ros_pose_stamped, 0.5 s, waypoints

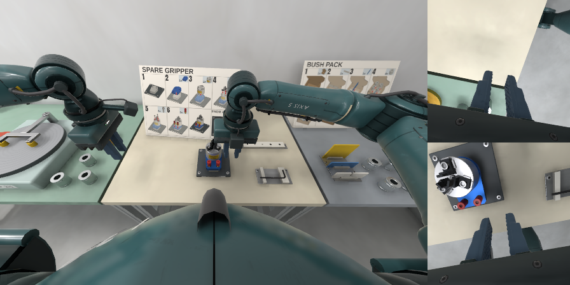R 379 -54 988, 1 2 -100, -1 -100 -2, 22. L 359 270 1022, 0 1 -100, -100 0 0, 20. Base. Head 0 48. Camera 108 0 1341, 67 0 -74, 0 -100 0
right_pose: {position: {x: 0.3792, y: -0.0537, z: 0.9885}, orientation: {x: -1.000, y: 0.003, z: -0.006, w: 0.008}}
right_gripper: {position: 0.0215}
left_pose: {position: {x: 0.3590, y: 0.2696, z: 1.0224}, orientation: {x: -0.708, y: 0.706, z: 0.005, w: 0.003}}
left_gripper: {position: 0.0196}
base: {forward: 0.0000, left: 0.0000, turn_left: 0.000}
head: {pan: 0.002, tilt: 0.838}

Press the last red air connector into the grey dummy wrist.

right_pose: {position: {x: 0.3492, y: -0.1239, z: 1.0286}, orientation: {x: -1.000, y: 0.003, z: -0.001, w: 0.004}}
left_pose: {position: {x: 0.3590, y: 0.2696, z: 1.0225}, orientation: {x: -0.708, y: 0.706, z: 0.005, w: 0.004}}
head: {pan: 0.003, tilt: 0.838}
